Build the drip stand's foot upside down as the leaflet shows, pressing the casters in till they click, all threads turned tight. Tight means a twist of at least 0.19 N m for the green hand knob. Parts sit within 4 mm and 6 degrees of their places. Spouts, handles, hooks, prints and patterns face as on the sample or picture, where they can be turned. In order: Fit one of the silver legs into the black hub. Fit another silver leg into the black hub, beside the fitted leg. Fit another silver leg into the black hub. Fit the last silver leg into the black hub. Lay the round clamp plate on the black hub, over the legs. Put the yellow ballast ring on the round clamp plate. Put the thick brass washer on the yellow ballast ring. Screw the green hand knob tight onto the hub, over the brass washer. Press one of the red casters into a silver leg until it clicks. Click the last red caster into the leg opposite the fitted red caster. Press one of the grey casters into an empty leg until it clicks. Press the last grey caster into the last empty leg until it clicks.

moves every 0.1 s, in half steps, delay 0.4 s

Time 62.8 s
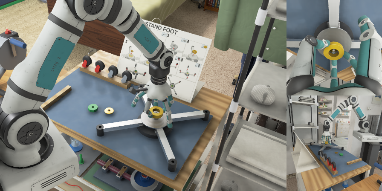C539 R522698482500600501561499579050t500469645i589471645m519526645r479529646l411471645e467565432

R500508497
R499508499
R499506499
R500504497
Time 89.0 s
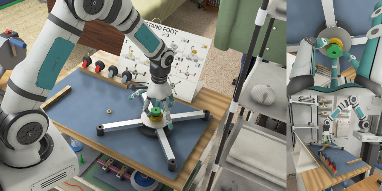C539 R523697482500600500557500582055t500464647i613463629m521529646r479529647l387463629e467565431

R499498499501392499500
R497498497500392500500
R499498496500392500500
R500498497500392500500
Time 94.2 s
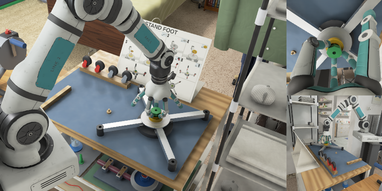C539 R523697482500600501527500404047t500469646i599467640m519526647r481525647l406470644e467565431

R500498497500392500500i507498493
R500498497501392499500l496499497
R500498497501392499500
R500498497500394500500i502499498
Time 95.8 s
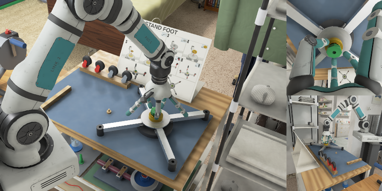C539 R523697482500600500468500595055t500465646i611464631m521529647r479529647l387463629e467565431

R500498497501392499500
R500498497501392499500i502499498m500499500r501499500
R500498497500394500500t500503500m498496500r503496500
R500498497500394500500t500507500m497496500r505494500
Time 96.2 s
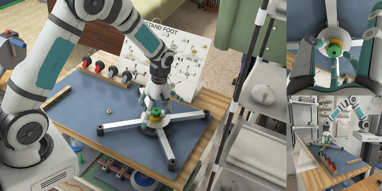C539 R523697482500600500410500543055t500465646i611464631m521529647r479529647l387463629e467565431

R499498499500420500500t500510501m497496500r504496500
R497498497501462499500t500504501m497496500r504496500
Rt500504500m497496500r503496500
R499498496500500500500m499499500r501499500
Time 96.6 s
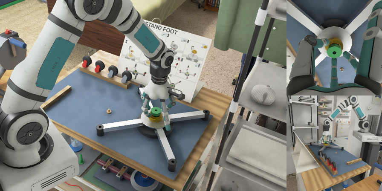C539 R523697482500600500406500466049t500468646i612464630m519526647r481526647l387463629e467565431

Rt500508497i499500500m497496498r503496498l502501502
Rt500513494i496501503m495493496r506493495l506502505
R500498497500528500500t500522488i495502504m490486491r511485491
R500498497500570500500t500532479i496502503m484478484r516477484l506502505
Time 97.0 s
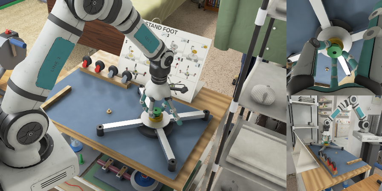C539 R522697482500600501413501451041t500472647i612464630m517523647r483523647l387463629e467565431

R499498496500598500500t500536474i497501502m481474480r519473480l506502505
R499498496501606501500t500537473i498501501m480473479r520473479l506502505
R499496496501606501500i499500500l506502504
R497496497500606500500l506502504
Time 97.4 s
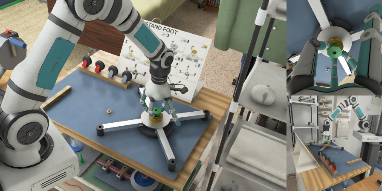C539 R523697482500600500407500464038t500474646i604466637m517522646r484522646l392465633e467565431

R497496497500608500500i502499498l507502504
R497496497501608501500l507502504
R497496497501606501500l507502504
R496496498500606500500l506502503
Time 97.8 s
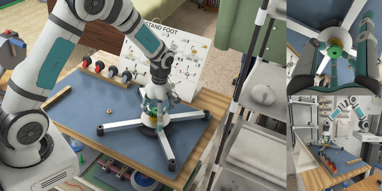C539 R523698482500600501408500539036t500475646i597469642m516522646r484521646l399467639e467565431

R497496500500608500500r521473478l505502503
R497496500501608501500
R497496500501606501500
R497496500501606501500
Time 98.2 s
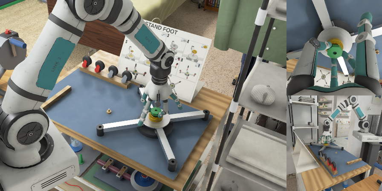C539 R523698482501600501463500593036t500475646i595469643m516522646r484521646l406470643e467565431

R499496501501608501500
R499496501501608501500
R499496501500606500500
R499496501500606500500
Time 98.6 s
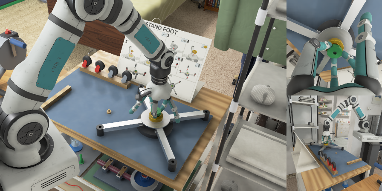C539 R523698481500600500540500592036t500475646i595469643m516522646r484521646l410471645e467565431

R500496500501608499500
R500496500503608500500
R501496501503606500500
R501496501500606500500t500536474r522474478
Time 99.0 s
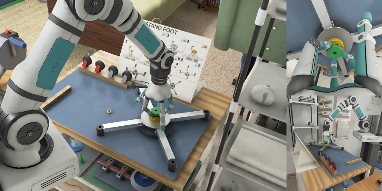C539 R522698481500600500593500537036t500475646i595469643m516522646r484521646l410471645e467565431

R501496501500608500500
R503496500500608500500
R501496499501588499500
R501496499501560499500
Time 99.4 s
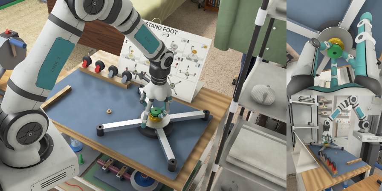C539 R522698482500600500592500460036t500475646i595469643m516522646r484521646l410471645e467565431

R501496499503540500500
R503496497501534501500
R503496497500534500500
R501496499500534500500
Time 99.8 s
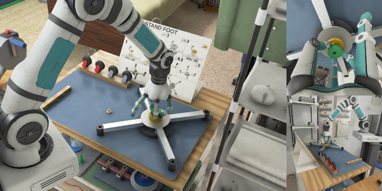C539 R522698482500600500545500411036t500475646i595469643m517522646r485522646l410471645e467565432

R503496497501532499500
R503496497501532499500
R503496497500534500500
R503496497500534500500
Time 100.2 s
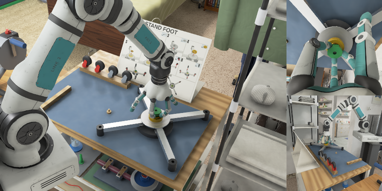C539 R522698482500600500520500402036t500475646i595469643m517522646r485522646l410471645e467565432

R502496496500534500500
R502496496501534499500
R502496496501534499500
R502496496500532500500
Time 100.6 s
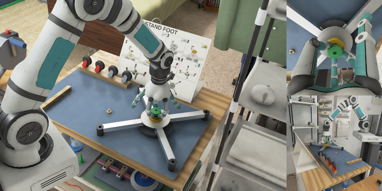C539 R522698482500600500495500400036t500475646i595469643m517522646r485522646l410471645e467565432

R502496496500532500500
R502496496500534500500
R502496496500534500500
R502496496500532500500
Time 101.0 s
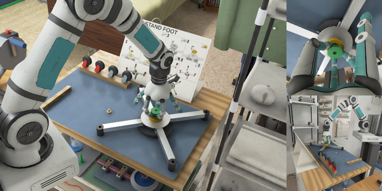C539 R522698482500600501470501405036t500475646i595469643m517522646r485522646l410471645e467565431

R502496496500524500500
R502496496500512500500t500535475m479473479
hold
hold
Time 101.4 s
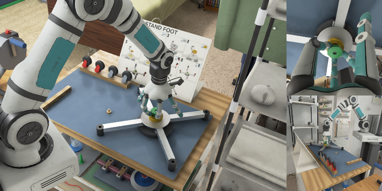C539 R522698482500600500448500415036t500475646i595469643m517522646r485522646l410471645e467565431

R500498497500500500500
hold
hold
hold
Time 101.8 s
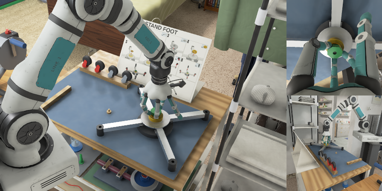C539 R522698482500600500440500420036t500475646i595469643m517522646r485522646l410471645e467566432

R500498497
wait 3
Rt500533478i504499497m480475481r520476481
Rt500516492i502499499m490488493r510488493
R499496496t500499500i501500500m500499500r500499500
Rm501500500r500501500
Rm500501500
R500498497t500501499r500501499
Rt500498500i503499498m501502500r499501500l496499498
Rt500494500i506498496m503505500r497505500l492497496
Rt500492500i510497493m504506500r496506500l487495492
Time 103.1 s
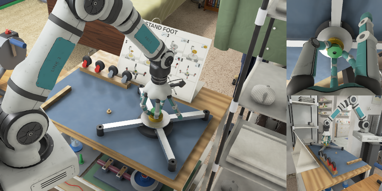C539 R522698482500600500440500420041t500472646i596469643m518524646r483523646l410471645e467565431

Rt500494500i512496491m503504500r497504500l487496492
R500498497m501501500l490496492
Ri508497493l491497493
R500498497501498499500i504499496
R500498497501468499500i504499496
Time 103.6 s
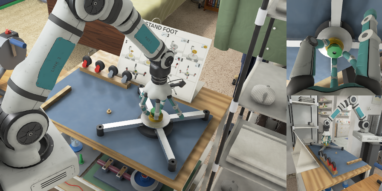C539 R522698482500600500440500420054t500465646i606466636m521529646r480528646l397467638e467565431

R499498496500428500500l496499497
R499498496500404500500l496499496
R499498496500396500500
R502498496500394500500
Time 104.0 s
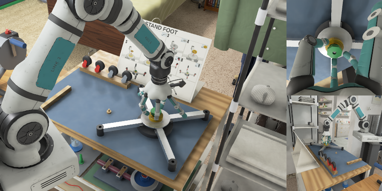C539 R523698482500600501454501411054t500464646i611464631m521528646r480528646l391465633e467565431

R502498496500396500500
R499498496501396499500t500503500m498498500r501498500
R499498496501396499500t500506500m496495500r503495500
R500498497500412500500t500509500m494493500r505493500
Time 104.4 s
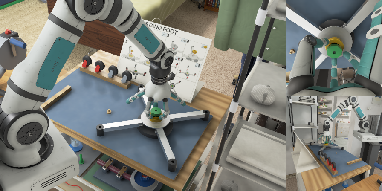C539 R523698482500600500519500402054t500464646i612464630m521528646r480528646l388464630e467565431

R500498497500452500500t500501500m499499500r501499500
R500498497500484500500t500505498i498500502m497496498r503496498l503501502
Rt500510496i495501505m495493497r505493497l506502505
Rt500514495i494502505m493490496r507490496l506502505
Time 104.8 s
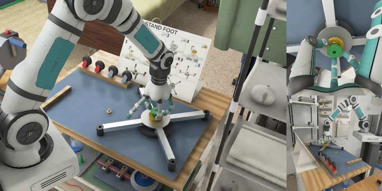C539 R523698481500600501579500439045t500470646i612464629m518525646r482525646l387464629e467565431

R500498497500508500500t500519491i494502505m490486493r510487493l505502504
R500498497500520500500t500530481i494502505m484477484r516478485l506502504
R500498497500532500500t500535474i494502505m480473479r519474480l506502504
R500498497500536500500i494502504l506502504
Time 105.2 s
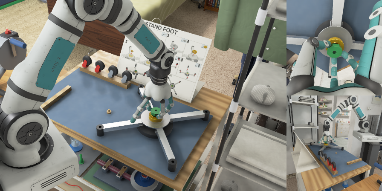C539 R523698481500600500584500445038t500473646i609465633m516522646r484522645l392465633e467565431

R500498497500536500500t500535475i495502504l505501503
R500496497501538499500i497501502m480473479r518474480l505501503
R500496497501538499500i496501503l504501503
R501496499500536500500i498500501l504501503
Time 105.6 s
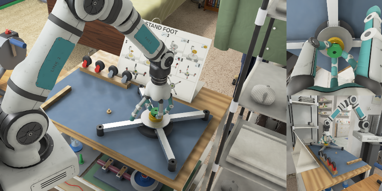C539 R522698481500600500571500430036t500474645i602467639m516522645r485521645l398467637e467565431

R503496497501536501500l504501503
R502496496501538501500i501500499r519474480l505502503
R502496496500538500500l506502503
R502496496500536500500
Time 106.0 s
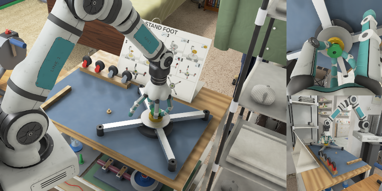C539 R522698481500600500550500413036t500474645i598468641m516522645r485521645l403468641e467565431

R502496496501536499500
R502496496501538499500
R502496496500538500500
R502496496500538500500
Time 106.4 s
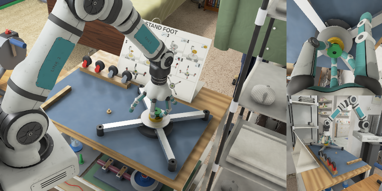C539 R522698481500600500522500402036t500474645i595469643m515522645r485521645l410471644e467565431

R502496496500536500500
R502496496500536500500
R502496496500538500500
R502496496501538499500
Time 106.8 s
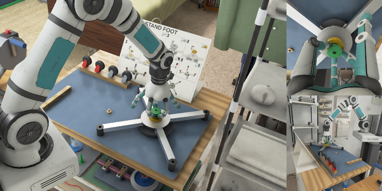C539 R522698482500600500494500400036t500474645i595469643m515522645r485521645l410471644e467565431

R502496496501536499500
R502496496500536500500
R502496496501538501500
R500496494500538500500
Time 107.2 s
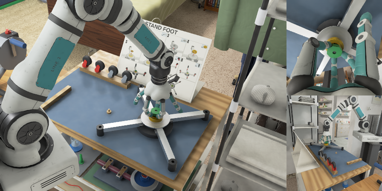C539 R522698482500600500471500404036t500474645i595469643m515522645r485521645l410471644e467565431

R500496494501532499500
Rm483472480
R500496494500506500500
hold
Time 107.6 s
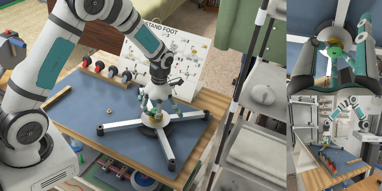C539 R522698482500600500446500416036t500474645i595469643m514522645r485521645l410471644e467565431

hold
R500498497
hold
hold
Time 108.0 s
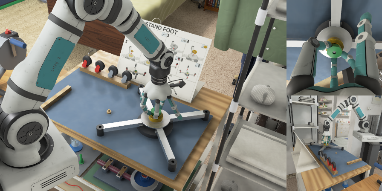C539 R522698482500600500440500420036t500474645i595469643m515522645r485521645l410471644e467565431

hold
R500498497
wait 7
Rt500531479m484474482r518476482
Rt500515492i502499499m492487493r509489493
R500496494t500499500i501500500m500500501r500500501
Rm500501500r500501500
R502498496r500501500
Rt500501499m501501499r500501499
Rt500499500i504498497m502502500r499502500l496499498
Rt500495500i507497495m505505500r497505500l492498496
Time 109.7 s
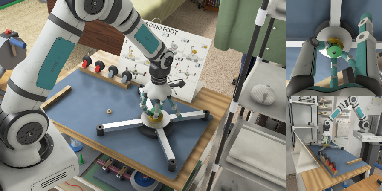C539 R522698482500600500440500420040t500471646i595470644m516523646r483522646l410471644e467565431

Rt500493501i509497494m504505501r496507501l488496493
Ri513496491r497505501l487496492
R500498497500498500500t500498501m502502501l488496492
R500498497500470500500i511496490l490497493
R500498497500428500500l492497494
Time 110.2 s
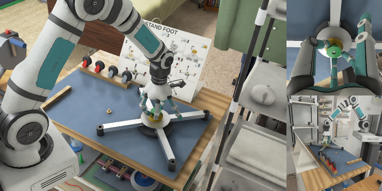C539 R523698481500600500440500420052t500466646i598468641m519528646r480527646l401468640e467565431

R500498497500404500500i507498494
R499498499501398499500
R499498499501396499500i505499495l498499498
R499498496500396500500t500501500i503499497m500499500r500499500
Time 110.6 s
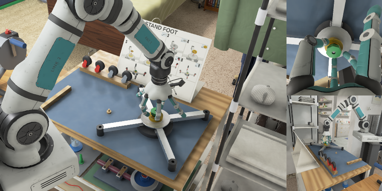C539 R523698481500600500461500408054t500465647i607465635m521529647r479529647l390464632e467565431

R500498497500396500500t500505500m497496500r502496500
R500498497500398500500t500505500r504494500l499500499
R500498497500428500500t500505500m497496500r503496500
R500498497500468500500t500505500m497496500r503496500
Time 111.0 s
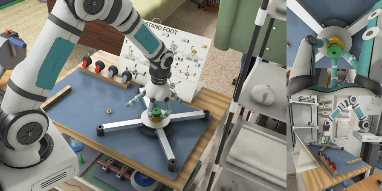C539 R523698481500600500536500407054t500465647i610464632m521529647r479529647l388463630e467565431

Rt500505500m497496500r503496500
Rt500502499m499499499r501499499
Rt500506497i501500499m497496498r503496498l499500499
R500498497500512500500t500517490i499500501m491488492r509488492l501501501
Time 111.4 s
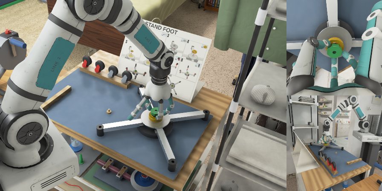C539 R523698481500600500578500437042t500471647i610464631m517524647r483523647l389464631e467565431

R500498497500526500500t500529481i497501503m484478485r516479485l504501503
R500498497500536500500t500536474i495502504m480473479r519473479l505502504
R500496497500538500500i494502505l506502504
R500496497501538499500i494502505l503501503
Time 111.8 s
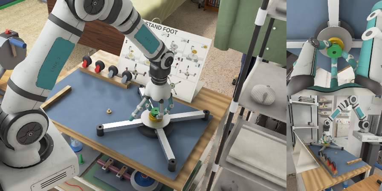C539 R523698481500600500576500434038t500473646i610464632m516522646r484522646l390464632e467565431

R503496497501538499500i494502505m478474480r517474481l501500501
R503494497500538500500t500534476i496501503m478475479
R503494497500540500500
R503496497500540500500
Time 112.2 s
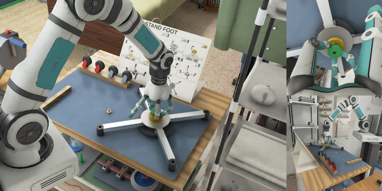C539 R522698481500600500556500417036t500474645i604466637m518521645r486521645l400468640e467565431

R503496497503540500500
R503496497503532500500m476476479r515473481l501500501
R503494497500522500500
R500498497500500500500m472478479r511472482
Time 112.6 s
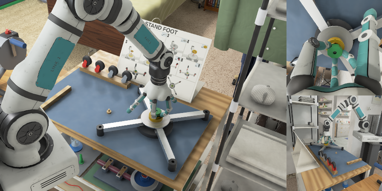C539 R522698481500600500532500405036t500474645i600467640m519520645r487521645l399467639e467565431

hold
hold
hold
Rt501534476i499500500m471478478r510472482
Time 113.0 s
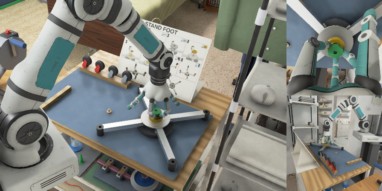C539 R522698481500600500520500402036t500474645i600467640m521519645r490522645l401468641e467565431

Rt501533477m472477478r512473482
Rt500517491m487488492r506487493l499500500
R500496497t500499500i500500501m500499500r501500500
Ri499501501m500501500r499500500
R501494499m500501500r499500500
R501490499t500500499i499500501r499500500l501500501
